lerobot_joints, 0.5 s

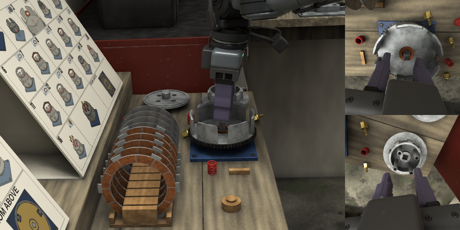R joints -2 0 2 90 -10 -87 -19, 415 -251 112, 0 0 -100, 45 -89 0, 40. L joints 18 -5 -42 61 -17 -73 49, 438 -41 83, 10 -1 -100, -17 -99 -1, 42. Torso joints 786. Base. Camera 472 873 468, 6 -92 -40, -100 -5 -5
{"right_j1.pos": -2.3, "right_j2.pos": 0.3, "right_j3.pos": 2.5, "right_j4.pos": 89.6, "right_j5.pos": -10.1, "right_j6.pos": -87.4, "right_j7.pos": -18.9, "right_grip.pos": 42, "left_j1.pos": 18.2, "left_j2.pos": -5.2, "left_j3.pos": -42.0, "left_j4.pos": 61.2, "left_j5.pos": -17.4, "left_j6.pos": -73.0, "left_j7.pos": 48.9, "left_grip.pos": 45, "t1.pos": 786.1, "forward.pos": 0.0, "left.pos": 0.0, "turn_left.pos": 0.0}

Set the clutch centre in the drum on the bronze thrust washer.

{"right_j1.pos": 0.4, "right_j2.pos": 2.2, "right_j3.pos": 2.7, "right_j4.pos": 82.9, "right_j5.pos": -18.5, "right_j6.pos": -83.3, "right_j7.pos": -29.2, "right_grip.pos": 83, "left_j1.pos": 7.9, "left_j2.pos": 4.1, "left_j3.pos": -31.0, "left_j4.pos": 81.5, "left_j5.pos": -25.5, "left_j6.pos": -81.3, "left_j7.pos": 44.0, "left_grip.pos": 37, "t1.pos": 786.2, "forward.pos": 0.0, "left.pos": 0.1, "turn_left.pos": 0.0}
